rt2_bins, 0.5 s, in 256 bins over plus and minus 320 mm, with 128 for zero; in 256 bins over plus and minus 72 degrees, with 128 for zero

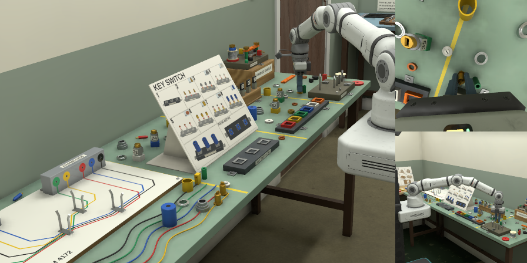R 605 -504 33, -1 0 -100, 50 -87 -1, 16. Base. Camera -341 1507 683, 56 -75 -35, -81 -58 -6

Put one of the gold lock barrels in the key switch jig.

0 125 141 153 128 128 119 233 128 128 128
